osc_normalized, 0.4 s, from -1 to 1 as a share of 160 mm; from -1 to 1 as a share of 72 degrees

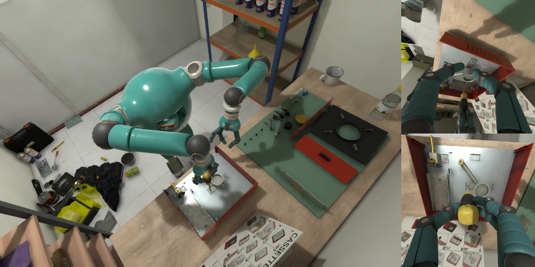R 544 -66 198, 0 -1 -100, -17 99 -1, 22, tips 0 -21 144, 12 17 146, -12 20 146. L 473 101 167, 17 -32 -93, 90 44 2, 42, tips 0 15 146, 12 -15 147, -12 -74 146. Base. Camera 836 -185 972, -50 24 -83, 60 79 -13

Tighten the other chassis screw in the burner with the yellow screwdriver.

[0.000, -0.003, 0.037, -0.002, 0.005, 0.306, 0.89, 0.000, 0.000, 0.000, 0.000, 0.000, 0.000, 0.000, 0.000, 0.000, 0.000, 0.000, 0.000, 0.000, 0.000, 0.000, 0.32, 0.000, 0.000, 0.000, 0.000, 0.000, 0.000, 0.000, 0.000, 0.000, 0.000, 0.000, 0.000]
